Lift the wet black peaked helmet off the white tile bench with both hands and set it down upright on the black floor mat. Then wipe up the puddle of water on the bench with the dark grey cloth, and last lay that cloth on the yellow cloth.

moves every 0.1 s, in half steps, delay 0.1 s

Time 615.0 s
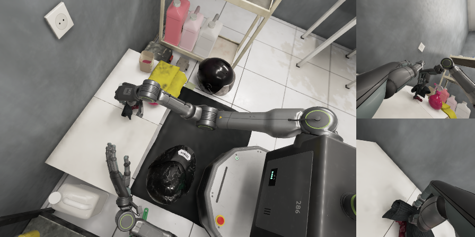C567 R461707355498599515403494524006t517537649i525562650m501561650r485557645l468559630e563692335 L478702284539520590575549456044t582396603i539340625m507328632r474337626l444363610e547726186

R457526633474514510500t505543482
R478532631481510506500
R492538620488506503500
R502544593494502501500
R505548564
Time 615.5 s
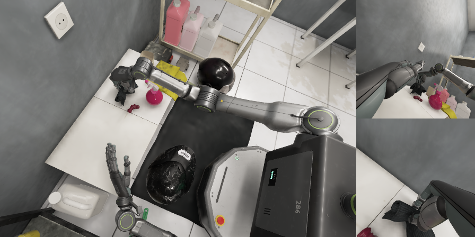C567 R452713379495600499405495532006t517537649i525562650m501561651r485557645l468559630e560676352 L478702284539521590575549456044t582396603i539340625m507328632r474337626l444363610e547726186

R506546537
R503540516
R502532505
R503524501
R502520499
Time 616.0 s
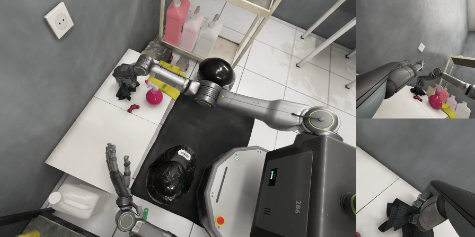C567 R452721387495600498405496532006t517537649i525562650m501561651r485557645l468559630e560673355 L478702284539521590575549456044t582396603i539340625m507328632r474337626l444363610e547726186

R502516499
hold
hold
R504510498
hold
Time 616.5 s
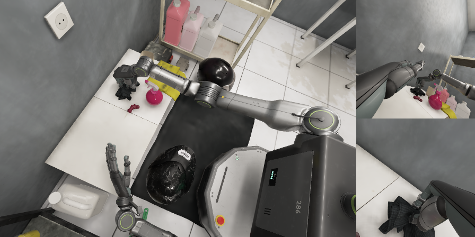C567 R452723388494600498405495532006t517537649i525562650m501561651r485557645l468559630e560673355 L478702284539520590575549456044t582396603i539340625m507328632r474337626l444363610e547726186

hold
R498510496
R488508492
R476508476
R466504449
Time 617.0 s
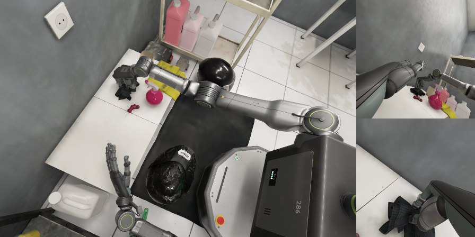C567 R451723387495600498405495532006t517537649i525562650m501561651r485557645l468559630e559672354 L478702284539520590575549456044t582396603i539340625m507328632r474337626l444363610e547726186

R479504444
R512502464
R548504505
R574506548
R574508576
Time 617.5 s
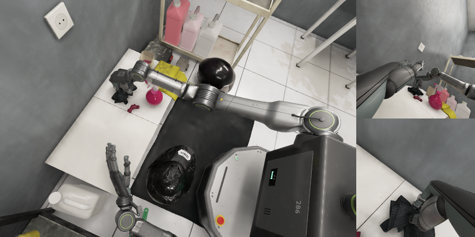C567 R449723381495600499405495532006t517538649i525562650m501561651r485557645l468559630e559675351 L478702284539520590575549456044t582396603i539340625m507328632r474337626l444363610e547726186

R556510586
R522510569
R485510535
R452508491
R431506450
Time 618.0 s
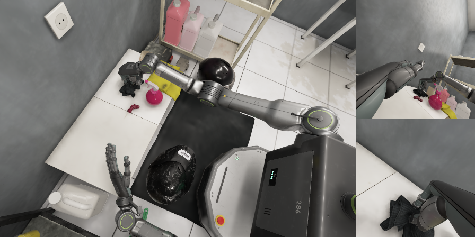C567 R457724394494600498405495532006t517537649i525562650m501561651r485557645l468559630e564676359 L478702284539520590575549456044t582396603i539340625m507328632r474337626l444363610e547726186

R433504420
R451502410
R486502430
R522502462
R555506506
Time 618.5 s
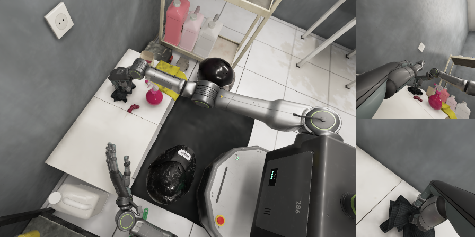C567 R447723382495600498405496532006t517537649i525562650m501561651r485557645l468559630e555668350 L478702284539520590575549456044t582396603i539340625m507328632r474337626l444363610e547726186

R577508549
R576510576
R557510584
R524510568
R486510537
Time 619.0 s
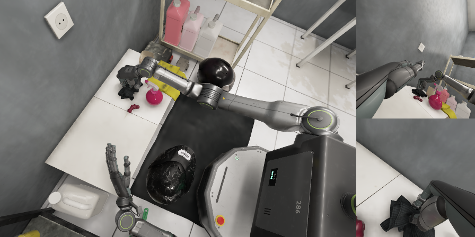C567 R457723389494600499405495532006t517538649i525562650m501561651r485557645l468559630e565680357 L478702284539520590575549456044t582396603i539340625m507328632r474337626l444363610e547726186

R453508493
R431506450
R433504420
R450504408
R485504428
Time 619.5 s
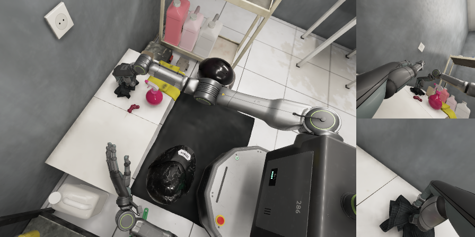C567 R449723389495600498405496532006t517537649i525562650m501561651r485557645l468559630e557667354 L478702284539520590575549456044t582396603i539340625m507328632r474337626l444363610e547726186

R522504462
R555506506
R577508549
R577510577
R558510586
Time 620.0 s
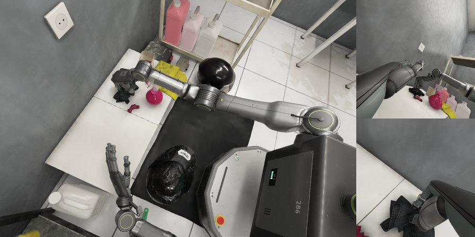C567 R452723383494600499405495532006t517538649i525562650m501561651r485557645l468559630e561678352 L478702284539520590575549456044t582396603i539340625m507328632r474337626l444363610e547726186

R523510562
R484510518
R464510479
R467508460
R480508461
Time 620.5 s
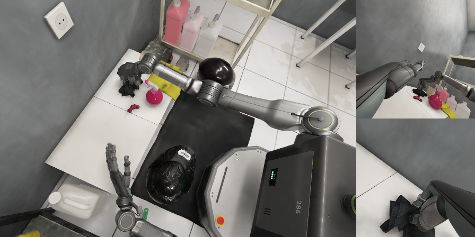C567 R455723392495600498405495532006t517537649i525562650m501561651r485557645l468559630e563675358 L478702284539520590575549456044t582396603i539340625m507328632r474337626l444363610e547726186

R492506473
hold
hold
hold
R502508495
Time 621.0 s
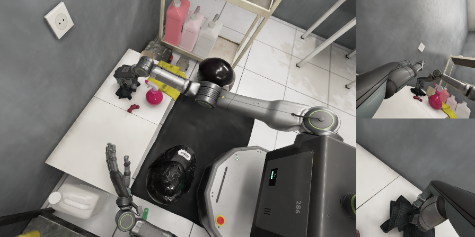C567 R453723388495600499405495532006t517538649i525562650m501561651r485557645l468559630e561674355 L478702284539520590575549456044t582396603i539340625m507328632r474337626l444363610e547726186

hold
R503496497
R504476498
R508450503
R510422508
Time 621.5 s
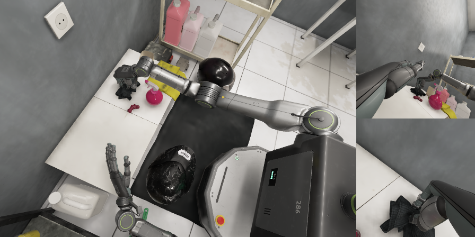C567 R453723388495600498405496532006t517537649i525562650m501561651r485557645l468559630e561674355 L478702284539520590575549456044t582396603i539340625m507328632r474337626l444363610e547726186

R516396515
R521380521499500498500
R529370526499498498500
R539366533
R553366540499496498500
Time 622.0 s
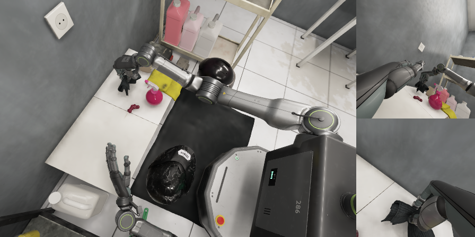C567 R455704391495600498405496532006t517537649i525562650m501561651r485557645l468559630e562671360 L478702284539520590575549456044t582396603i539340625m507328632r474337626l444363610e547726186

R564372544
R580386547500496496500
R595404551500494496500
R613434552500494496500
R626468551500492496500
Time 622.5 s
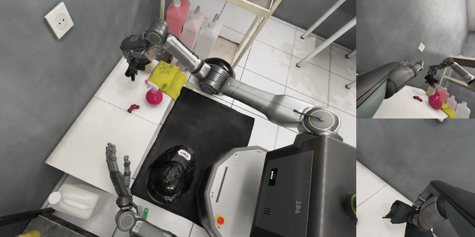C567 R468680399496600499405497530006t517537649i525562650m501561651r485557645l468559630e568665372 L478702284539520590575549456044t582396603i539340625m507328632r474337626l444363610e547726186

R631508542500492496500
R627544535
R618574524499494494500
R604596517
R590614510498494496500
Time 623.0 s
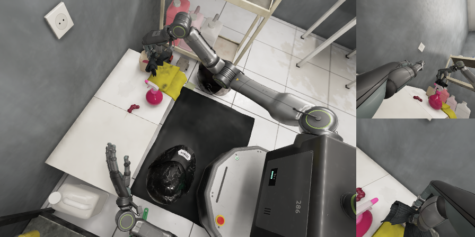C567 R492682408498600500403498526006t517537649i525562650m501561651r485557645l468559630e587674385 L478702284539520590575549456044t582396603i539340625m507328632r474337626l444363610e547726186

R578624507498496496500
R563624504
R547614503499498498500
R534598502
R522580501499498498500
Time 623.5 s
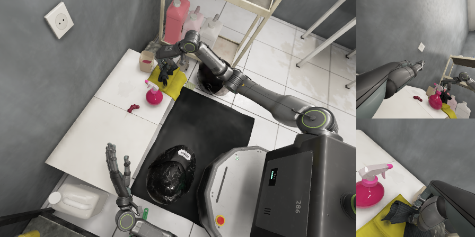C567 R507705410500600499403500523006t517537649i525562650m501561651r485557645l468559630e605689386 L478702284539521590575549456044t582396603i539340625m507328632r474337626l444363610e547726186

R513560501
R509544500
R504532500
R504526500
R502520499
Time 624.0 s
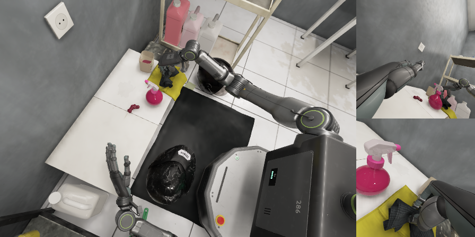C567 R510718410501600499403501522006t517537649i525562650m501561650r485557645l468559630e610695384 L478702284539521590575549456044t582396603i539340625m507328632r474337626l444363610e547726186

R502516499
R502512499
hold
hold
hold
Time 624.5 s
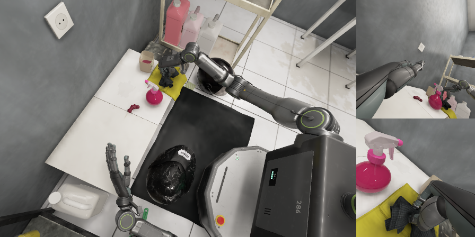C567 R510721410500600499403501522006t518537649i525562650m502560650r485557645l468559630e611696383 L478702284539520590575549456044t582396603i539340625m507328632r474337626l444363610e547726186

hold
hold
hold
hold
hold
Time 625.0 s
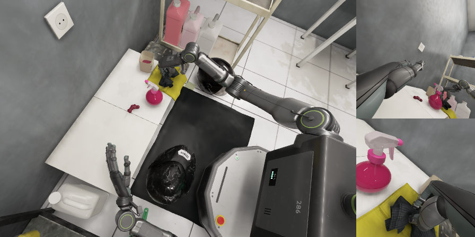C567 R510721410501600499403501522006t518537649i525562650m502560650r485557645l468559630e611696383 L478702284539520590575549456044t582396603i539340625m507328632r474337626l444363610e547726186

hold
hold
hold
R503502501t504536486i499481492m504491495r499504500l499504500
Rt502516494i500502499m502506499r499510501l498514501
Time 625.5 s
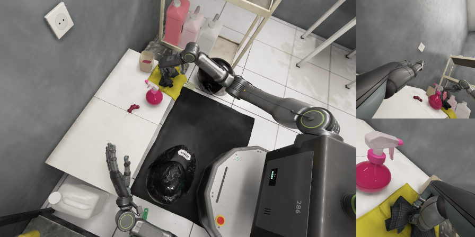C567 R510721410501600499403501522006t518537649i525562650m502560650r485557645l468559630e611696383 L478702284539520590575549456044t582396603i539340625m507328632r474337626l444363610e547726186

R502500499t499497499i499516500m501517499r500520500l498524501
R501496497t497491499i495520500m501519499l500517500
R499492498t498487500i497517498m502517499r501509499l501507499
R502484499t498489500i496513498m502513499r500509500l502505499
R502472499t499496500i497508498m501509500
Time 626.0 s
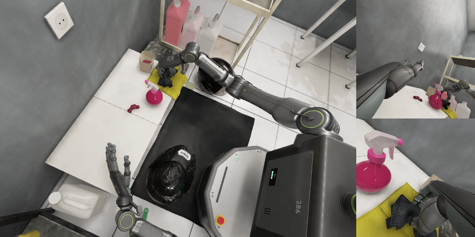C567 R511721410501600499403501522031t518531648i526581650m505580649r485577645l466581631e611696383 L478702284539521590575549456044t582396603i539340625m507328632r474337626l444363610e547726186

R504460498t500501500i499500500m500501500
R505450498501500502500t501509500i501499501m499499501r500501500l500500499
R513438499t502520497i501492500m499495500r500499500l500499500
R520430500502500504500t500499500i501501500m500500501r500500499l500501500
R532428503503500507500i501499500m500498500
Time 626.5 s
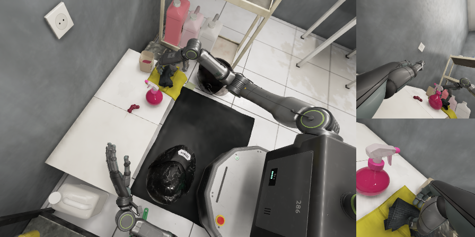C567 R511714410500600499403500522031t518536647i524584649m505585649r485583645l467584630e611693386 L478702284539521590575549456044t582396603i539340625m507328632r474337626l444363610e547726186

R542428505503500512500i501500501r500501500
R548434505503500512500t500496501m500498500
R549440506501500513500
R544450504503500512500
R539460504502500510500
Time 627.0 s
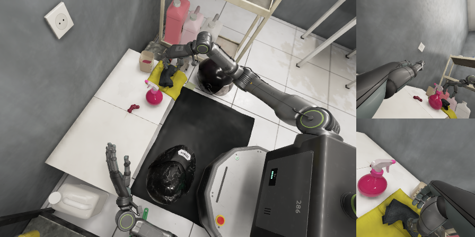C567 R519700411493600501403493522036t518528648i525583649m505583649r485584645l468586630e621688393 L478702284539520590575549456044t582396603i539340625m507328632r474337626l444363610e547726186

R525472502
hold
hold
hold
R502496499
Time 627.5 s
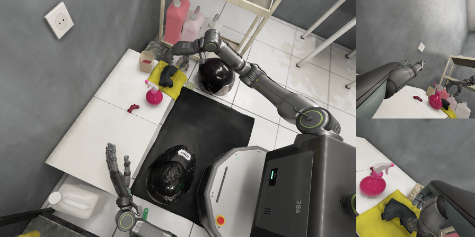C567 R523695412489599502403489522036t518528648i525583649m505583649r485584645l468586630e628685397 L478702284539521590575549456044t582396603i539340625m507328632r474337626l444363610e547726186

hold
hold
hold
hold
hold
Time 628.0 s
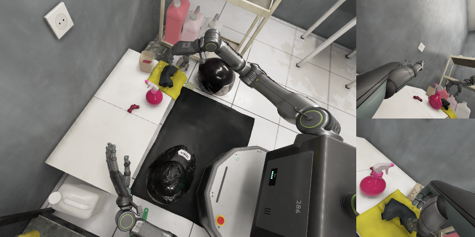C567 R523695412489599502403489522036t518528648i525583649m505583649r485584645l468586630e628685397 L478702284539521590575549456044t582396603i539340625m507328632r474337626l444363610e547726186

hold
R499496498
hold
hold
hold
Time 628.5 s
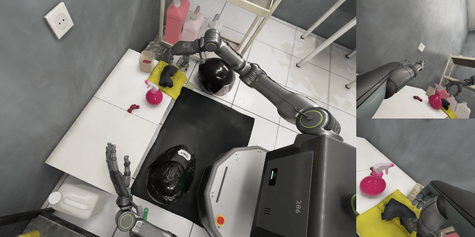C567 R523695412489599502403489522036t518528648i525583649m505583649r485584645l468586630e628685397 L478702284539521590575549456044t582396603i539340625m507328632r474337626l444363610e547726186

hold
hold
hold
hold
hold
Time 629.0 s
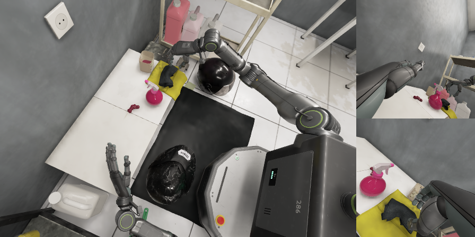C567 R523695412489599502403489522036t518528648i525583649m505583649r485584645l468586630e628685397 L478702284539521590575549456044t582396603i539340625m507328632r474337626l444363610e547726186

hold
hold
hold
hold
hold
